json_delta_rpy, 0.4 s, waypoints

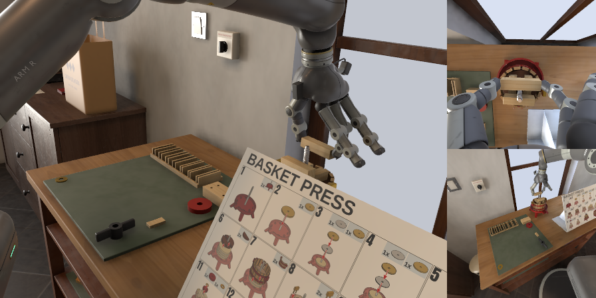R 765 220 1012, 19 8 -98, 36 -93 0, 79, tips 0 -53 176, 30 125 156, 0 49 180, -30 125 157. Base. Camera 345 -508 1316, 25 89 -38, 97 -26 3

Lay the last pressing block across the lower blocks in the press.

{"arm": {"position": {"x": -4.9, "y": -2.8, "z": -8.0}, "rotation": {"roll": -0.5, "pitch": -0.4, "yaw": -0.5}, "grip": 0.42, "thumb": {"thumb_x": 0.0, "thumb_y": 11.6, "thumb_z": -0.9}, "index": {"index_x": 0.0, "index_y": 0.9, "index_z": -0.8}, "middle": {"middle_x": 0.0, "middle_y": -14.9, "middle_z": -1.5}, "ring": {"ring_x": 0.0, "ring_y": 2.0, "ring_z": -1.9}}, "base": {"forward": 0.1, "left": 0.0, "turn_left": -0.1}}
